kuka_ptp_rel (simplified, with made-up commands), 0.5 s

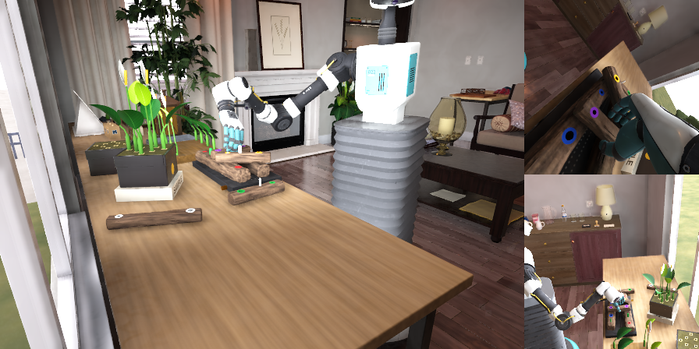R joints 35 39 96 71 -94 -63, 541 -352 96, 26 -6 -96, 30 96 2, 45, tips 15 16 124, 21 77 125, 3 76 125, -13 77 122, -28 77 109. Torso joints 283. Base. Camera 1354 461 383, -73 -60 -32, -63 78 -2

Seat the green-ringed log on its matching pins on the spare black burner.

PTP_REL {A1 1.50, A2 0.68, A3 0.85, A4 0.94, A5 -1.46, A6 1.63}
GRIP(44.6)
SET_thumb({thumb_x 0.0, thumb_y 1.2, thumb_z 0.0})
SET_middle({middle_x 1.0, middle_y -1.1, middle_z 0.0})
SET_ring({ring_x 1.0, ring_y -0.7, ring_z 0.0})
